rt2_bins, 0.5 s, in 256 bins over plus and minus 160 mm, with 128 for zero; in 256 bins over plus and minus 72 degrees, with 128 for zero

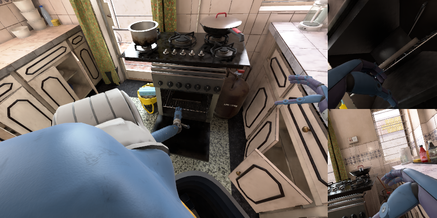R 708 201 924, -15 92 -37, 89 29 35, 116, tips 15 -27 139, 23 111 142, 6 111 142, -11 111 137. L 562 737 302, 48 48 -73, -39 -63 -67, 56, tips 15 -6 144, 23 -77 142, 6 -77 142, -10 -78 137. Camera 69 71 1344, 29 59 -75, 86 -51 -7

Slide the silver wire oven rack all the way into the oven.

0 128 128 128 128 128 128 0 128 128 128 128 128 128 128 128 128 128 128 128 141 142 128 129 127 128 129 128 128 128 128 128 128 128 127 127 128 128 128
